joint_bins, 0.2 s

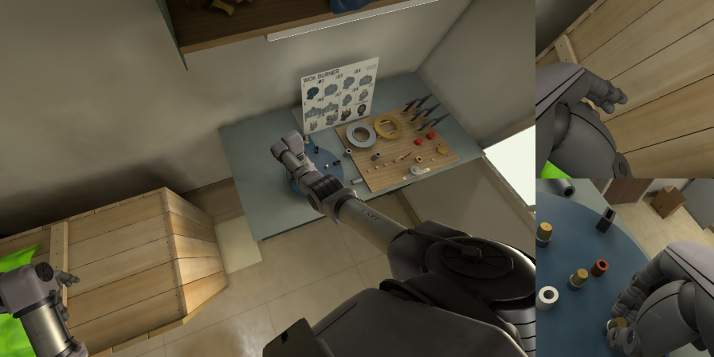R joints 34 5 30 -5 -100 164, 421 -376 64, 0 1 -100, -98 -21 0, 8, tips 15 33 125, 21 57 125, 5 55 125, -12 43 56, -28 40 51. L joints 12 37 99 23 -105 0, 410 524 292, -54 21 -81, -84 -13 52, 96, tips 15 12 123, 26 -105 124, 5 -106 125, -16 -106 122, -40 -102 103. Torso joints 786. Base. Camera 208 -29 943, 31 -19 -93, -53 -85 0

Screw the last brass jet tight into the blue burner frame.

129 128 126 128 129 128 21 128 127 128 128 129 128 128 128 128 128 128 128 128 128 128 128 128 128 128 128 128 255 128 128 128 128 128 128 128 128 128 128 128 128 128 128 128 128 128 128 128
